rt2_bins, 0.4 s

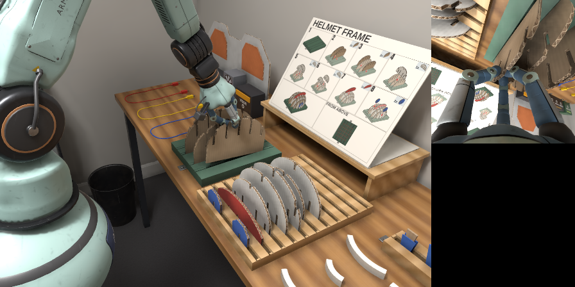R 469 140 123, 44 0 -90, -1 100 -1, 0, tips 0 -12 146, 5 4 146, -5 4 145. Base. Camera 34 -594 587, 39 75 -53, 88 -47 -1

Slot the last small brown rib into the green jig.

0 134 128 117 128 128 128 202 128 128 128 128 128 128 128 128 128 128 128 128
